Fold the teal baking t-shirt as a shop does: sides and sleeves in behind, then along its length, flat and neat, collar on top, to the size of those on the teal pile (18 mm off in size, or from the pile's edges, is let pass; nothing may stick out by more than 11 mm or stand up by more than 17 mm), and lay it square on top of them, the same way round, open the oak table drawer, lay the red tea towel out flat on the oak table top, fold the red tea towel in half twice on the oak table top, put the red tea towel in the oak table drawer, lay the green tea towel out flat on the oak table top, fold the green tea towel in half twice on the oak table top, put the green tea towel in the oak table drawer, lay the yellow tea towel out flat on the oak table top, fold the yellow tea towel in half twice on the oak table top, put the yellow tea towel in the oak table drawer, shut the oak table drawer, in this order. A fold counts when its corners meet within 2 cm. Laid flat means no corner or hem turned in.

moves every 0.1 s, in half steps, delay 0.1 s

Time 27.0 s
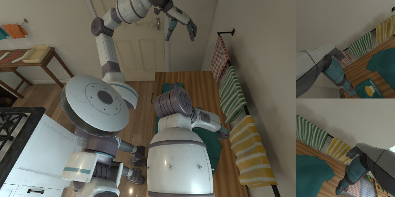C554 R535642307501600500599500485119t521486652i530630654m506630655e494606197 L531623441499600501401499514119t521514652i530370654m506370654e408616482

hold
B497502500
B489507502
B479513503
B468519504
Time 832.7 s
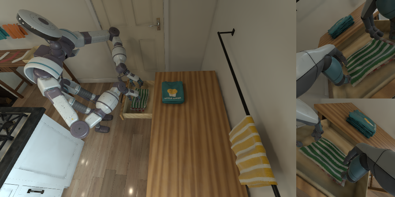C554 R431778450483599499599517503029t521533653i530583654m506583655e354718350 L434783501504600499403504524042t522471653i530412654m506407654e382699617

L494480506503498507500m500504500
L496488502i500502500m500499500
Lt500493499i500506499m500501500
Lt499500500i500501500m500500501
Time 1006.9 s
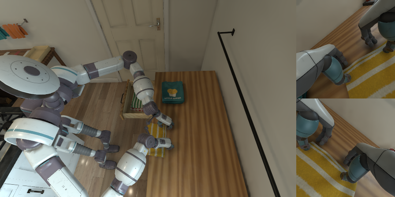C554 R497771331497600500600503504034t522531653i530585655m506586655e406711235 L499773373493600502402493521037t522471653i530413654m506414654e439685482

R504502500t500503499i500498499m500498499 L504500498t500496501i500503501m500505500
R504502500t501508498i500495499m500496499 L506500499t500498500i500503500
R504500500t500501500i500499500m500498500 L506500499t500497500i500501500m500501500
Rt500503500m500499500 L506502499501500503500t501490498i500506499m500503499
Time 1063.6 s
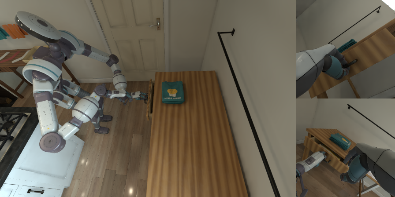C554 R423747428524597502597476507041t521527653i530589655m506589655e327700323 L459800464580559493441581506000t520449652i531439653m507439651e366754574

L525498497
L520498499
L517498499
L514498500
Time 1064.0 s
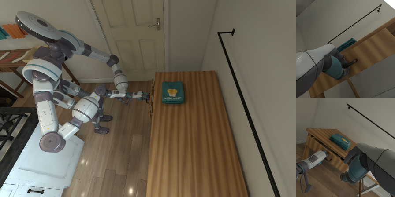C554 R423747428524597502597476507041t521527653i530589655m506589655e327700323 L463800464580559493441581506000t520449652i531439653m507439651e368754573

hold
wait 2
L507498500
L512498500
L514498500
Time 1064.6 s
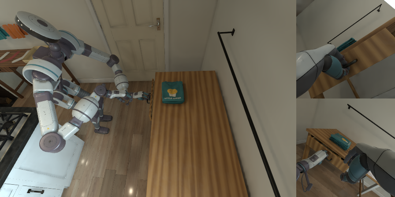C554 R423747428524597502597476507041t521527653i530589655m506589655e327700323 L465800464580559493441581506000t520449652i531439653m507439651e368753572

L517498499
L517498499
L517498499
L514498500
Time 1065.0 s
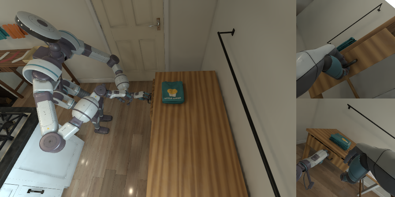C554 R423747428524597502597476507041t521527653i530589655m506589655e327700323 L467800464580559493441581506000t520449652i531439653m507439651e369753571

L514498500
L517496499
L517496499
L517498499e512492496
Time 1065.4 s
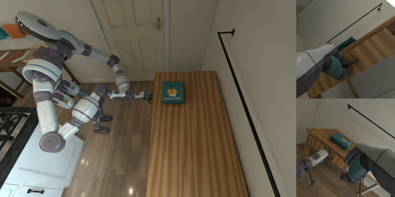C554 R423747428524597502597476507041t521527653i530589655m506589655e327700323 L469800463580559493441581506000t520449652i531439653m507439651e370753570

L514498500
L514498500
L516496498
L516496498
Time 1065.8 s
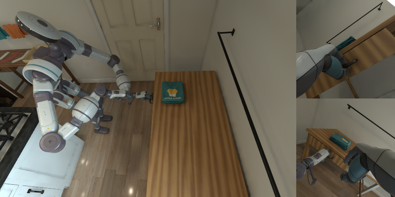C554 R423747428524597502597476507041t521527653i530589655m506589655e327701323 L472800463580559493441581506000t520449652i531439653m507439651e371752569

L514498500
L513498499
L512496500
L510496499
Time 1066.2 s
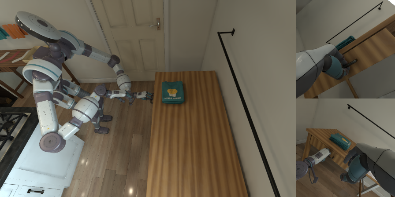C554 R423747428524597502597476507041t521527653i530589655m506589655e327700323 L474800463580559493441581506000t520449652i531439653m507439651e372752568

L510496499
L510496499
L510496499
L510496499
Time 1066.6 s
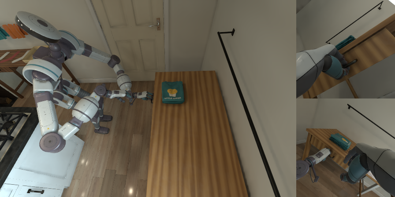C554 R423747428524597502597476507041t521527653i530589655m506589655e327701323 L475800463580559493441581506000t520449652i531439653m507439651e372752568

L510496499
L513496499
L514496500
L500500500
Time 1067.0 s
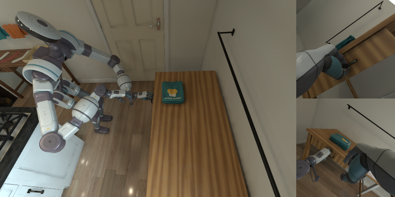C554 R423747428524597502597476507041t521527653i530589655m506589655e327701323 L476800463581559493442581506000t520449652i531439653m507440650e372752567

hold
hold
hold
hold
hold
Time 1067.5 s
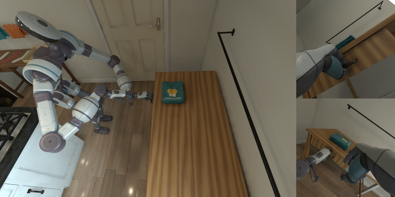C554 R423747428524597502597476507041t521527653i530589655m506589655e327700323 L475800463580559493441581506000t520449652i531439653m507439651e372752568

L502494501t505476490i498513494
L500494500t503485495i499506497m500498501
L497494501t502501500i500494501m499491503
L497492501t501504501i500493501m499492503
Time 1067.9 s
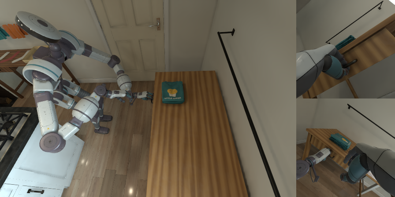C554 R423748428524597502597476507041t521527653i530589655m506589655e327701323 L475800463580559493441581506000t520449652i531438653m507438651e372752568

L496492502t501508501i500490501m499489503
L494494501t501512501i499490501m500485503
L494496501t501512500i499491500m500482503
L497496501t500502500i499499500m500489503
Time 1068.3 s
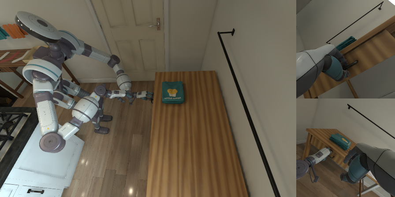C554 R423747428524597502597476507041t521527653i530589655m506589655e327700323 L474799463580559493441581506012t521459653i530426655m506429653e372752569

L500496500t500499500i500498500m500488503
L502498501t500501500i500496500m500487502
Lm500486502
hold
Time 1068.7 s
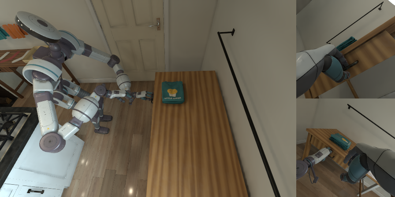C554 R423748428524597502597476507041t521527653i530589655m506589655e327701323 L473799463580559493441581505020t521462653i530422654m506422654e371752569

Lt500501500m499488502
hold
Lm499488503
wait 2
Ri500499500 L503496499
L499496502
L493494503
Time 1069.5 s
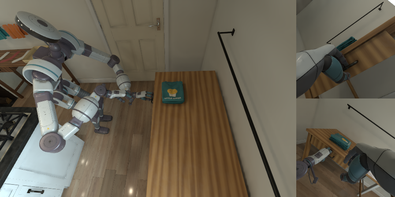C554 R423747428524597502597476507041t521527653i530589655m506589655e327700323 L473799463581559493442581505024t521464653i530420654m506419654e371752569

L487490501m500492502
L482484503m500495502
Ri500501500 L477480502t500501500i500498500m500496501e498494518
L472480503m500499500e497494519
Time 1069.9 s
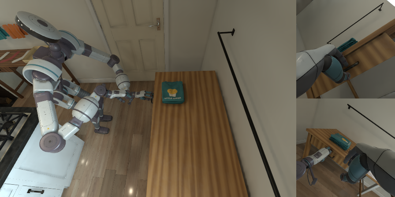C554 R423747428524597502597476507041t521527653i530588655m506589655e327700323 L470797463581559493441581505028t521464653i530420654m506412657e370753571

Rt500499500m500501500 L467478503501500503500t500503500i500497500m500503498e494498520
Ri500501500 L465478503m500506498e491500521
L466474504501500503500t500503500i500498500m500504498e491498521
Rt501498500i500502500m500502500 L466472504500502507500t500503500i500498500m500501499e493492526
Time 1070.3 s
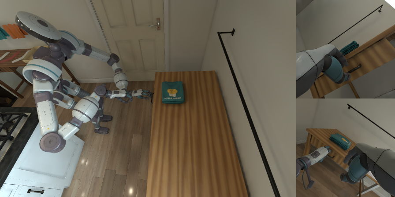C554 R423748428524597502597476507042t521527653i530589655m506590655e327701323 L462791464580560493440580506031t521467653i530417654m505415655e368752577

Rt501499500i500501500m500501500 L467470507501504510500i500498500e495488530
Rt500497500i500503500m500503500 L469468515501504513500t500503500i500497500m500498500e496484536
Rt500499500i500501500m500501500 L469468518501502513500e497482538
Rt500496500i500503500m500503500 L472466522501502513500t500504500i500496500m500496500
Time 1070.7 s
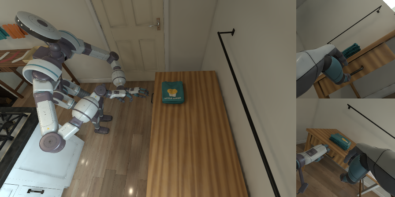C554 R423748428524597502597476507046t521525653i530592655m506592655e327700323 L455785467574566492434575508035t521470653i530414654m505414654e367748584

Rt500499500i500500499m500501500 L470466524502504516500t500501500i500499500m500499500
Rt500496500i500503500m500503500 L473464528502504516500t500504500i500496500m500496500
Rt500499500i500501500m500501500 L473464528503504514500t500501500i500499500m500499500
Rt500496500i500504500m500504500 L473466528501504513500t500505500i500495500m500495500e502470542
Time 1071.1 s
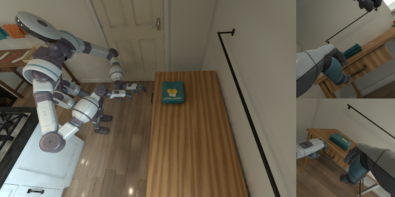C554 R423748428524597502597476507050t521523653i530593654m505594655e327700323 L449778471568573491428568510040t521472653i530412654m505412654e366745591

Rt500499500i500501500m500501500 L475466527501504513500t501501500i500499500m500499500e503466540
Rt500496500i500504500m500504500 L477466528502504516500t501504500i500496500m500496500e502466537
Rt500499500i500501500m500501500 L480466528504504517500t500501500i500499500m500499500e503466535
Rt500496500i500504500m500504500 L479468529504504517500t500505500i500496500m500496500e503466535
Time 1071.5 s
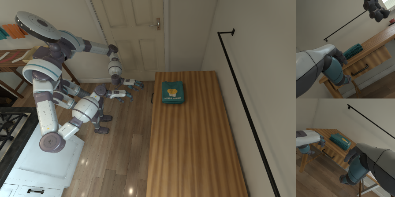C554 R423747428524597502597475507056t521520653i530596655m505597655e327700323 L443771477560580490422561513047t521475653i530408654m505408654e367738600

Rt500499500i500501500m501500500 L481466530504504517500t500502500i500499500m500499500e503462535
Rt500496500i500504500m500503500 L479464532502504516500t500504500i500496500m500496500e502460534
Rt500499500i500501500m500501500 L481464533503504514500t500501500i500499500m500499500e501458536
Rt501496500i500504500m500504500 L483466534505504515500t500504500i500496500m500496500
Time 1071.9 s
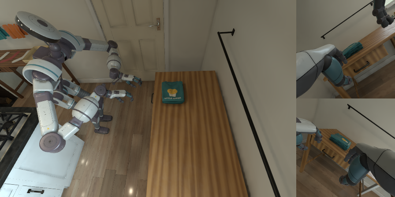C554 R423747428524597502597476507061t521517653i530599655m506599655e327700323 L438764484550586490415551517054t521479653i530405654m505405655e367730608

Rt501499500i500501500m500501500 L484466535504504517500t500501500i500499500m500499500
Rt500496500i500504500m500504500 L485466538504504517500t500504500i500496500m500496500
Rt500499500i500501500m500501500 L485466538504504517500t500501500i500499500m500499500
Rt500496500i500504500m500504500 L487468535502502516500t500504500i500496500m501496500
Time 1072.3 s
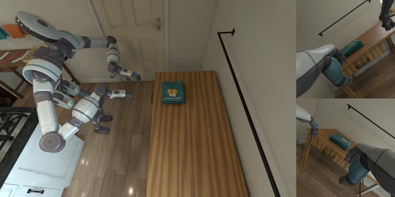C554 R423748428524597502597476507069t521514653i530603655m506603655e327700323 L434756493538592491410539521061t521482653i530401654m505401655e366719618

Rt500499500i500501500m500501500 L490472530501502513500t500501500i500499500m501499500
Rt500495500i500504500m500504500 L492480523502502508500t500504500i500496500m500496500e498466522
Ri500503500m500504500 L496486517503502507500t500507500i500494500m500494500
L497492508t500508500i500493500m500493500
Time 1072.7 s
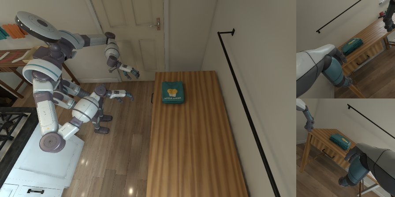C554 R423747428524597502597476507073t521511653i530605655m506605655e327701323 L432751498531595492408532523065t521484653i530399654m506399655e365713622

Rt500498500
hold
hold
hold
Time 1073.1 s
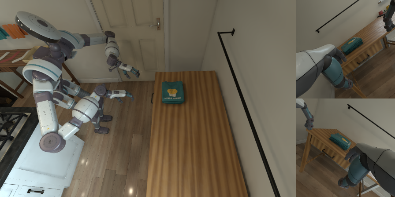C554 R423747428524597502597476507079t521508653i530607655m506608655e327701323 L431750499529595493408530524079t521492653i530393654m506392655e365711623

hold
hold
hold
hold
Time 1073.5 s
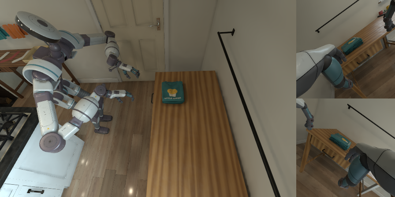C554 R423747428524597502597476507080t521508653i530607655m506608655e327701323 L431750499529595493408530524079t521492653i530392654m506392655e365711623

hold
hold
hold
hold
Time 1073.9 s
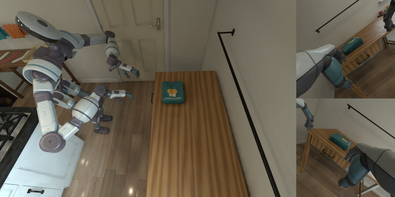C554 R423747428524597502597476507080t521508653i530607655m506608655e327701323 L431750499530595493408530523079t521492653i530392654m506392655e365711623

done
